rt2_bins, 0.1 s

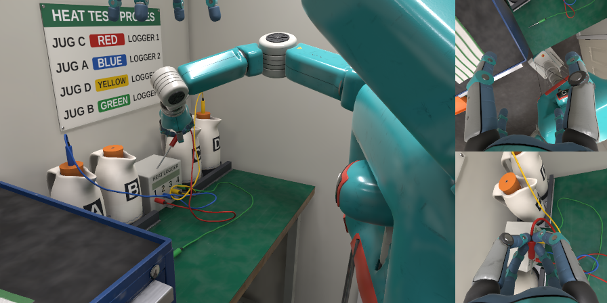R 548 -456 238, 16 -68 -72, -40 62 -67, 12, tips 0 -10 122, 11 0 122, 0 16 122, -14 0 123. L 417 -37 543, 0 0 -100, 0 -100 0, 126, tips 0 73 123, 73 0 123, 0 -73 123, -73 0 123. Base. Camera 230 468 532, 18 -92 -34, -98 -19 0

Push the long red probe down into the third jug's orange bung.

0 132 114 139 113 132 128 254 128 128 128 128 128 128 128 128 128 128 128 128 128 128 128 128 128 128 0 128 128 128 128 128 128 128 128 128 128 128 128 128 128 128
